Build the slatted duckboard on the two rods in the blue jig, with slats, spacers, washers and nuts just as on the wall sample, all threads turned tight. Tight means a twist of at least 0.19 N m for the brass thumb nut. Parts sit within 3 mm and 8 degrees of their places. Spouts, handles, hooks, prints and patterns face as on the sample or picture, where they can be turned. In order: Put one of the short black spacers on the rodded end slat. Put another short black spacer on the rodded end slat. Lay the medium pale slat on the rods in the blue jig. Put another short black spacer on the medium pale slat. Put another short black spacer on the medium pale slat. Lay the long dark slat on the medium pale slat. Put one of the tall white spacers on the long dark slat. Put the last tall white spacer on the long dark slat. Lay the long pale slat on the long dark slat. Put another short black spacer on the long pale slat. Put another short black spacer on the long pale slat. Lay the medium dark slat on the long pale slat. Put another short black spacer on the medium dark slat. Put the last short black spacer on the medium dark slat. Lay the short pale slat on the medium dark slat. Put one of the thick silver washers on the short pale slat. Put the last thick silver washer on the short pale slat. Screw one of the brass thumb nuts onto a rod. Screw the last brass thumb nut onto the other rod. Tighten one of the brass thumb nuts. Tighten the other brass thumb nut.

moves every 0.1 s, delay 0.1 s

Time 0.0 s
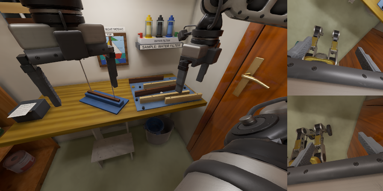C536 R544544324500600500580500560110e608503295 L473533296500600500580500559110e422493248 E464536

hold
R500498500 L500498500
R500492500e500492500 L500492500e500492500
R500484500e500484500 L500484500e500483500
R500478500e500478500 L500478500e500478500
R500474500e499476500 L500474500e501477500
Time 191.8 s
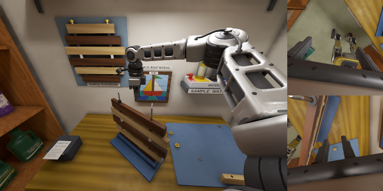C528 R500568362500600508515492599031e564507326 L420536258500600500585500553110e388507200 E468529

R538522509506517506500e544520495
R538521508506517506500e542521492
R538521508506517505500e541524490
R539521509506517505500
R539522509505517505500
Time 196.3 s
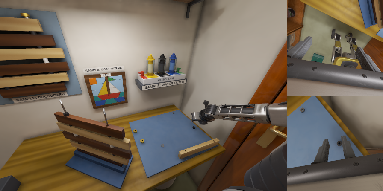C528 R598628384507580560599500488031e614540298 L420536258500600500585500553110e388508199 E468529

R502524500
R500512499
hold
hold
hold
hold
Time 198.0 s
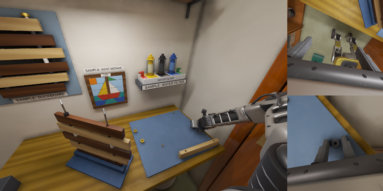C528 R598641385507580560599500487031e607541307 L420536258500600500585500553110e388508200 E468529

R500500500500501500469
hold
hold
hold
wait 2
R500492500
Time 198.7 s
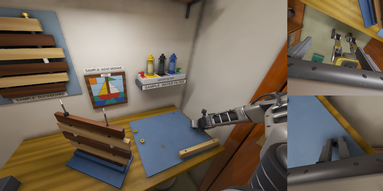C528 R598641385508580560599500487017e607541307 L420536258500600500585500553110e388508199 E468529

R500482500
R500468499
R498457499e521494471
R490453497500498500500e517492473 Le500500500
R481454494500496500500
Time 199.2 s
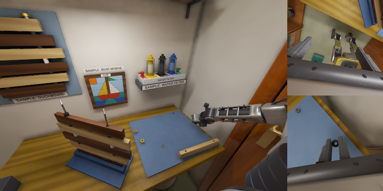C528 R596623384507580560599501487017e615539296 L420536258500600500585500553110e387508200 E468529

R470460490500495499500
R461466488501494500500
R457471487500493500500
R456472487500493500500
R456473487500494500500
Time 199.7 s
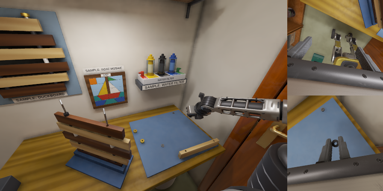C528 R576604377501580560600500499017e618537290 L420536258500600500585500553110e388508200 E468529

R456473486500494500500
R456473485500493500500
R457473485500493500500
R457473484500494500500
R457473483500494500500
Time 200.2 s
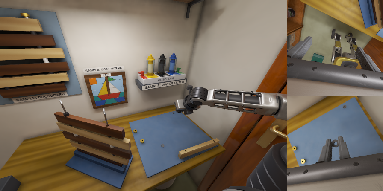C528 R553589369494579560599500510017e615537295 L420536258500600500585500553110e388508200 E468529

R457474482499494500500
R457474482499494500500
R457474481500494500500
R458474479500494501500
R458475478500494501500e477492526 Le500500499
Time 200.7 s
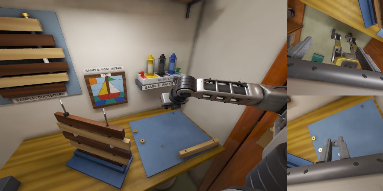C528 R530575358487580559598500521017e607536307 L420536258500600500585500553110e388508199 E468529

R458476477500494500500
R459475477500494500500
R459476476500494500500
R459477475500494500500
R459477474500495500500e460478522
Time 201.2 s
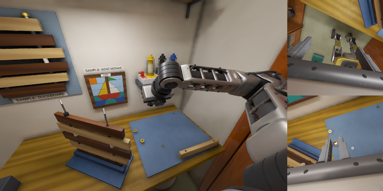C528 R508562345481580557595500532017e589529322 L420536258500600500585500553110e388507199 E468529

R459477474500495500500e458474518
R460476474500494500500e457476514
R460477474500494500500e455479511
R459477474500495500500e455478508
R459476474500495500500
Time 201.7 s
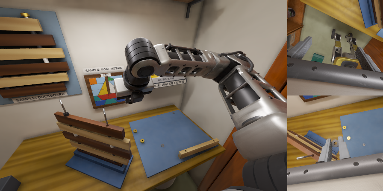C528 R486549331476580555591499541017e565516329 L420536258500600500585500553110e388507199 E468529

R460477475500494501500
R465485477500495501500
R471495481500496500500
R482505489500497500500
R493511496
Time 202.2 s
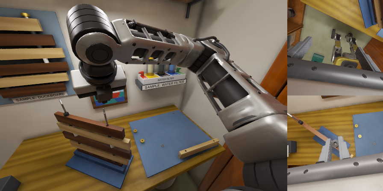C528 R469543320471580553588499548017e546510328 L420536258500600500585500553110e388507200 E468529

R499509500
hold
hold
hold
R501503499
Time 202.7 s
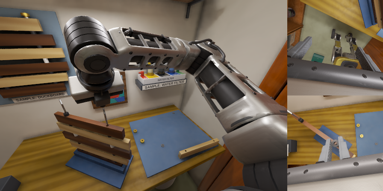C528 R469546320471580553587500548017e546511329 L420536258500600500585500553110e388507199 E468529

R501505499
R500506499
R500505500
R500505500
R500504500
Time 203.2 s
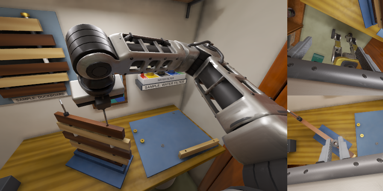C528 R469548319471580553587500548017e546512329 L420536258500600500585500553110e388507199 E468529

hold
hold
hold
R500504500
R500507500e501500500
R500509500
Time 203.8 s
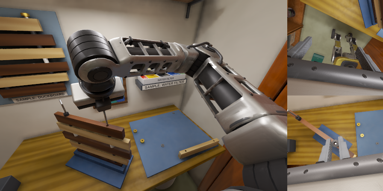C528 R469550319471580553588500548017e546513329 L420536258500600500585500553110e388507199 E468529

R500509500
R500509500
R500508500
hold
R500501500
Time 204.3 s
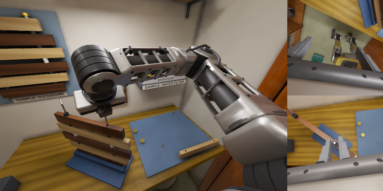C528 R469554319471580553587500548017e545514330 L420536258500600500585500553110e388507199 E468529

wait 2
R500508500
R500517500
R500525500
R500527501
R500522500
